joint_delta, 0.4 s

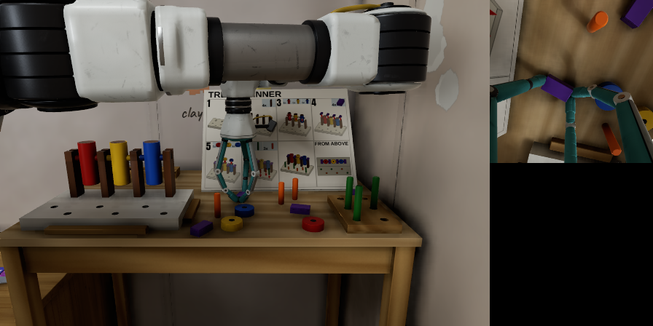R joints 100 79 -97 111 -90 88 42, 436 -358 17, -1 0 -100, -99 16 1, 28, tips 0 -48 201, 6 2 199, -6 2 198. Torso joints 283. Camera -298 -439 287, 97 9 -24, 9 -100 -1

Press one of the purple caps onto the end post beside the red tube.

R551491497504522544504485t500524497i493483494m507483494
